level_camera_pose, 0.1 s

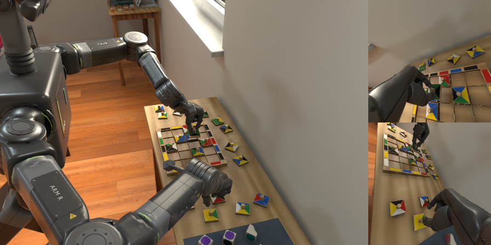R 72 712 597, 0 100 0, 50 0 87, 12, tips 15 28 125, 15 66 126, 7 44 74, -10 40 66, -22 39 59. L 32 703 931, 0 100 0, -77 0 -64, 1, tips 15 -35 124, 16 -58 126, 6 -44 64, -10 -42 58, -22 -41 53. Base. Camera 781, -1 58 81, 100 1 0
R518678399500600500550500587012t500500500i500500500m500500500r500500500l500500500 L508676483500600500423500436001t500500500i500500500m500500500r500500500l500500500 B500500500

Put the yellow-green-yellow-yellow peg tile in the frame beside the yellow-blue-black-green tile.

R518681396500600500543500590013i500499500 L508679479500600500430500429000t500491497i501509497l501500500
